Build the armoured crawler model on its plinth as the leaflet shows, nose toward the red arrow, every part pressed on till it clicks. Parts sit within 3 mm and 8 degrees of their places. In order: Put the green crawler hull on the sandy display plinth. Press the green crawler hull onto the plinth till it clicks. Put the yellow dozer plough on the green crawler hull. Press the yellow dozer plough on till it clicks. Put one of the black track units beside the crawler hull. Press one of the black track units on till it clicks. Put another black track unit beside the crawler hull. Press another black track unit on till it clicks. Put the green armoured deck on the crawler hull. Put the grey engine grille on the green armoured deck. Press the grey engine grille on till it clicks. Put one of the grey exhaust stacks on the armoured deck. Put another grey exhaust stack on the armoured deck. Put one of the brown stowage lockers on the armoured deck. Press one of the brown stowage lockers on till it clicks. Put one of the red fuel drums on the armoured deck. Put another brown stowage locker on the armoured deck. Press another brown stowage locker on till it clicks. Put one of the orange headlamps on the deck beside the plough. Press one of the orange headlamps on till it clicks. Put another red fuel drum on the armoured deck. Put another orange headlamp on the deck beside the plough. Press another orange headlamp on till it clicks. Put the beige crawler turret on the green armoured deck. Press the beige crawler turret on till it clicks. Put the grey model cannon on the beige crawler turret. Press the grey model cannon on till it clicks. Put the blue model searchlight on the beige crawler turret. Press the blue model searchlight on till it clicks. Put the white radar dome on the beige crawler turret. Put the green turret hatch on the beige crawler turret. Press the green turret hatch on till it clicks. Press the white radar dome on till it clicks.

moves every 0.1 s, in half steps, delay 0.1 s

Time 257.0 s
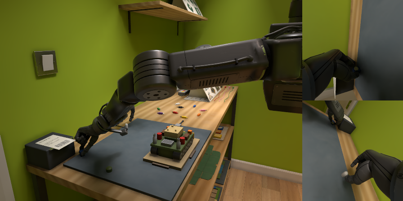C516 R467592486492600497405491469017t512519605i513560606m505536562r491534556l482533550e560521495 L433599422454581464562500422003t513473604i514451605m506463562r492466555l482467550e501521365

L515492500i502514495m500500497l501500498
L527486500t502485495r500500498l501500498
L551486501m500500497r500500498
L566490502i503515494r500500498l500500498
L566498502
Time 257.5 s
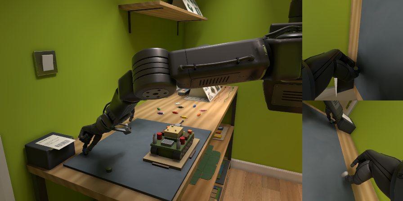C516 R467592486492600497405491469017t512519605i513560606m505536562r491534556l482533550e560521495 L438597422454581464562500422002t512472604i513450605m506463557r492466552l483467547e501520363

L555504502t502486495m500500497r500500498l500500498
L534508500
L519508500r500500498l500499498
L506506500m500499498
hold
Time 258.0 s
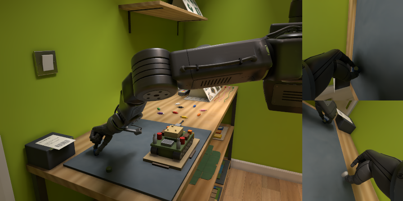C516 R467592486492600497405491469017t512519605i513560606m505536562r491534556l482533550e560521495 L446598422454581464562500422003t512472604i515451605m506463554r492466549l482466544e501520360

Lt503486495r499499499l500499499
hold
hold
hold
Lt502489497i501511496r500499499
L502500499t501496499i500504499r500499500
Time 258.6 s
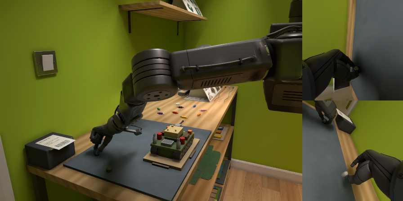C516 R467592486492600497405491469017t512519605i513560606m505536562r491534556l482533550e560521495 L446599422454581464562500422003t513472604i515451605m506462553r491466548l482465543e501520360

Lt500501500i500499500r500501500
Lt500501500i500499500r500501500
L502500499t500501500i500498500
L502498499t500502500i500498500
L502488499505500494500t500505500i500493500m500500501r500500501l500500501
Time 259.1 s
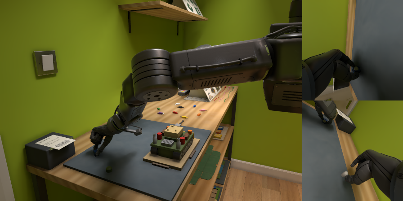C516 R467592486492600497405491469017t512519605i513560606m505536562r491534556l482533550e560521495 L446599422454581464562500422006t512474604i515449606m506462553r492466547l482465543e501520360

L501478497512500484500t500506500i499493500m500501504r500499504l500501503
L499466496525500467500t500504500m500500505r500500504
L496462493537500451500m500500505l500501504e500466460
L495468491547500441500i499499500m500500505r500500502e501470462
L493478492550500440500i499500500r500500502l500500502
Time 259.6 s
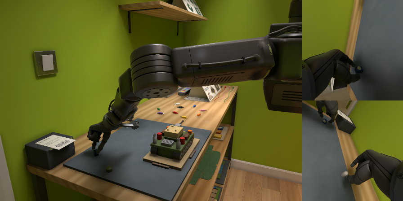C516 R467592486492600497405491469017t512519605i513560606m505536562r491534556l482533550e560521495 L446596422467590472562499422015t512480604i514442606m506462558r492466551l482466546e500517355

L492484494543498451500m499501503
L493490498535498464500r500500502l500500501
Ll500500501
Lr500500502
L504496501503500497500l501500501
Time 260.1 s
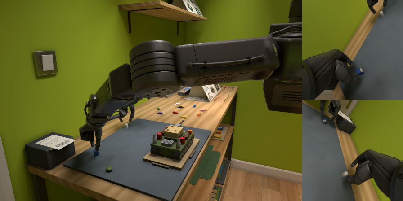C516 R467592486492600497405491469017t512519605i513560606m505536562r491534556l482533550e560521495 L445593422498600498562500422015t512480604i513441606m505463562r492466554l481467548e501516350

hold
hold
Ll500501501
L504506499500504500500
L504518501499510498500
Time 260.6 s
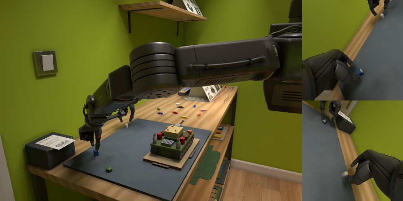C516 R467592486492600497405491469017t512519605i513560606m505536562r491534556l482533550e560521495 L446593422500600500562500422015t512480604i513441606m505463562r492466555l482467550e501517350

L504528501499512498500
L504528501500510500500
L504522501
L504514501
hold
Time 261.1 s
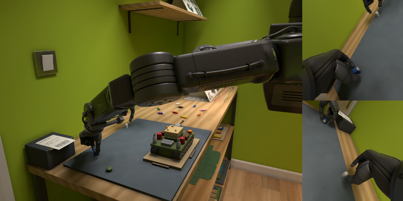C516 R467592486492600497405491469017t512519605i513560606m505536562r491534556l482533550e560521495 L446598422500600500557500418015t512480604i513441606m505463562r492466555l482468550e501521350

hold
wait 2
Lt500495500i500506500
hold
Lt500495500i500506500
Lt500496500i500506500
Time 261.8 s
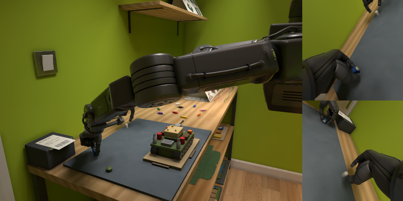C516 R467592486492600497405491469017t512519605i513560606m505536562r491534556l482533550e560521495 L446599422500600500557500418010t512477604i513445606m505463562r492466555l482468550e501522351

Lt500496500i500506500
Lt500496500i501507500
Lt501498499i501504498
Lt501492497i502509496m500500499r500500499l500499499
Lt501486495i502514494m501500497r500500497l501500498
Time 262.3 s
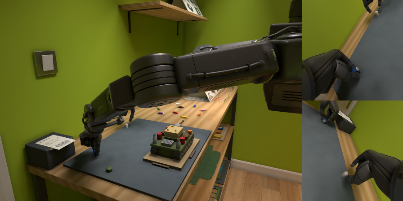C516 R467592486492600497405491469017t512519605i513560606m505536562r491534556l482533550e560521495 L446598422500600500557500418005t512474605i513451606m505463562r492466555l482468550e501522351

Lt501484495
L513490502500498500500i502514495m500500497l501500498
L529480506500494500500t502485495m500500497r500500498l501500498
L559462509500488500500r500500498
L597440516500482500500m500500497r500500498l500500498
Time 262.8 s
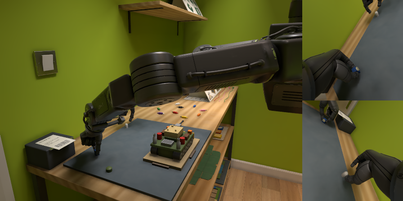C516 R467592486492600497405491469017t512519605i513560606m505536562r491534556l482533550e560521495 L447598422500600500558500419003t512473604i513452605m505463558r492466552l483467547e501520350

L630420520500476500500
L652406524500472500500m500500498r500500498l500500498e510442457
L659404526500468500500m500500498r500500498e508452472
L661408527500468500500
L663426526500468500500
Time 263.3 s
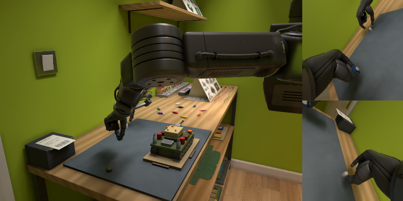C516 R467592486492600497405491469017t512519605i513560606m505536562r491534556l482533550e560521495 L471583426500600500570500429003t512473604i513451606m505463555r492466549l482467545e503508342

L664448528500468500500m500499498r500499499l500499499
L663470526500468500500e487490571
Re501510497 L659484526499470498500e489474600
L639496522499474498500e493460613
L608504517498480501500r499499499l500499499e501458609
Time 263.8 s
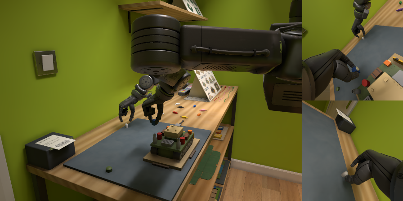C516 R467592486492600497405491469017t512519605i513560606m505536562r491534556l482533550e560521495 L503573431500600500584500446003t512473604i513451606m505462553r492465548l482466544e501504350

L570506510498486501500e505468582
L539504503e504482547
L516502499
hold
hold
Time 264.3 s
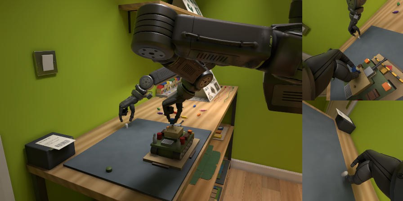C516 R467592486492600497405491469017t512519605i513560606m505536562r491534556l482533550e561522495 L517574434500600500589500455003t512473604i513451606m506462552r491465547l482465543e501498364

hold
L503502501500498500500e503496510
L503504503500496500500e502490514
L503506503e503486518
L503506501500496500500e503486516
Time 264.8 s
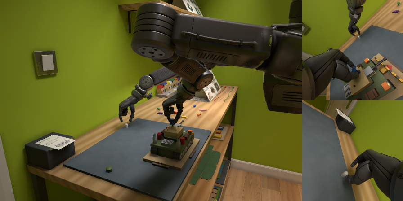C516 R467592486492600497405491469017t512519605i513560606m505536562r491534556l482533550e561522495 L517574434500600500590500456003t512473604i513451606m506462552r491465547l482465543e502498365

L502510499e502486512
L502510499e505488515
Le503492510
hold
hold
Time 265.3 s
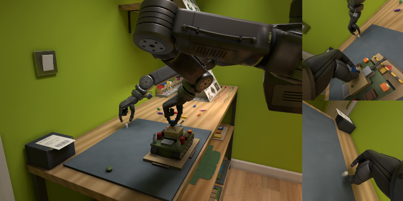C516 R467592486492600497405491469017t512519605i513560606m505536562r491534556l482533550e561522495 L517576434500600500590500457003t513472604i513451606m506462552r491465547l482465543e502495369

L502500499
hold
hold
R504508499 L502500499t501493498i501508497e501494504
R504520501500502500500 L502502499t501500500i500501500e502488508
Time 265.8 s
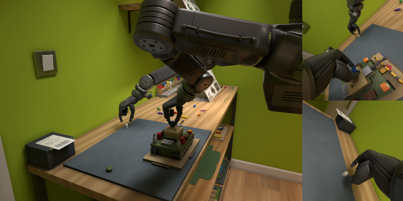C516 R467592486492600497405491469017t512519605i513560606m505536562r491534556l482533550e561522495 L517576434500600500590500457003t512472604i513451606m506462552r491465547l482465543e502495369

R504526499 Lt500501500i500499500
R504524499 Lt500501500i500498500
R504514499 Lt500502500i500498500
R504508499 L502498499t500502500i499497500
L502490499t500505500i499494500m500501504r500500502l500500502e504486501
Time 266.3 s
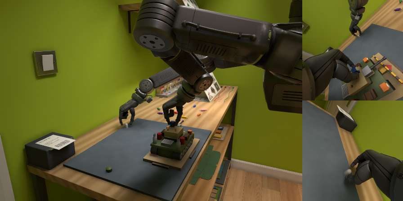C516 R467597486492600497405491470017t512519605i513560606m505536562r491534556l482533550e560526494 L517577434500600500590500457007t512475604i513448606m506462552r491465547l482465543e503493370

L502480499t500503500m500501503r500501503l500501503e509474501
L498472501t500501500m500501506r501503504l500502505e510468497
L493470504m500500504r500501505
L484478509m500500503l500500503
L480490510i500501499m500500502r500499503l501500501
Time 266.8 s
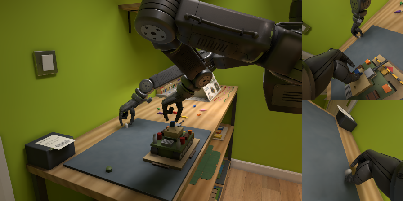C516 R467597486492600497405491470017t512519605i513560606m505536562r491534556l482533550e560526494 L516573434500600500590500457012t512478604i512443606m506463558r492467553l481467548e504489370

L483504507r500500502l501500501
L491516505m500500502l501500501
L498522501r500500501l500500501
L502522499m500500502l500500501
hold
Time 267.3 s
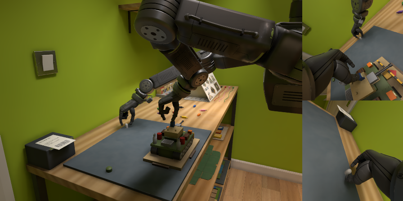C516 R467597486492600497405491470017t512519605i513560606m505536562r491534556l482533550e560526494 L514573436500600500590500457012t512478604i512444605m506463561r492466555l482467549e504489369

hold
L497520499500500500500t502502501
Lt502502502
hold
hold
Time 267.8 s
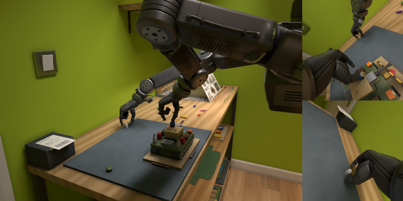C516 R467597486492600497405491470017t512519605i513560606m505536562r491534556l482533550e560526493 L514573436501600500590499457011t511477604i512443605m506464562r492466555l482467550e504490369

Lt503502502
hold
R496500501
Lt503503501
R496500501
Lt504503501
hold
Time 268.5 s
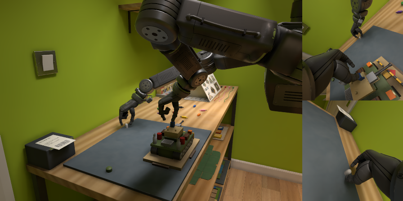C516 R467597486492600497405491470017t512519605i513560606m505536562r491534556l482533550e560527493 L514573436501600500590499457011t512478604i512443605m506464562r492466555l482467550e504490369

hold
Rt501505500i500493500 L502506499
Rt501506500 L502492499t504503502
Rt500506500i500492500 L502490499
Rt500505500i501492500 L502490499
Rt500505500i501492500 Lt500500499
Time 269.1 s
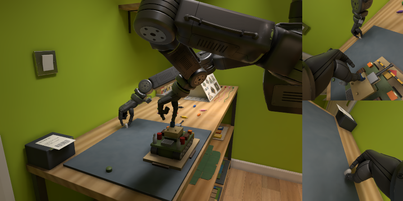C516 R466597486492600497405491470007t513524605i513553606m505536562r491534556l482533550e560527493 L513573436501600500590499457014t515480606i512443605m506464562r492466555l482467550e504489368

Rt500505500i501492499 L503494497t498498498
Rt500502499i500495498 L493494490501502502500e500492485
Rt500507498i501491497m500500499r500500499 L474492479500504500500t498499499e502488466
Rt501513495i502488495m500500497r500500497l500500498 L448494460500510500500e500492427
R505498496t502516494i503486494 L423496440500514500500e497520384
